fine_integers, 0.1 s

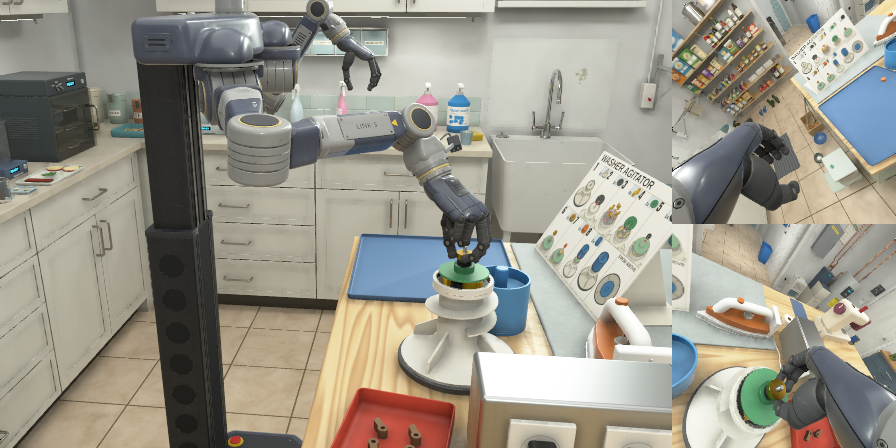R 513 -342 220, -1 -1 -100, 80 -60 0, 18, tips 11 29 124, 23 67 125, 6 58 121, -10 43 56, -22 42 51. L 280 419 407, 0 0 -100, -100 0 0, 40, tips 15 -19 124, 21 -74 125, 4 -75 125, -12 -75 122, -27 -77 109. Base. Camera 399 -1359 635, -10 94 -34, 99 10 0
51319,-34221,22005,28039,13948,-171,1815,1145,2933,12354,2311,6694,12511,597,5801,12147,-973,4299,5572,-2203,4195,5067,28022,41908,40678,-22178,22195,5,3990,1519,-1950,12395,2096,-7419,12511,413,-7461,12516,-1242,-7493,12168,-2737,-7731,10945,0,0,0

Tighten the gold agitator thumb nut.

51618,-33642,22017,28072,14105,-106,2312,1445,2733,12354,2311,7094,12511,597,6301,12247,-982,4319,5563,-2171,4197,5058,28124,42004,40621,-22198,22215,-18,4015,1529,-1921,12399,2096,-7341,12538,409,-7525,12489,-1244,-7475,12165,-2721,-7771,10944,-4,-9,-2
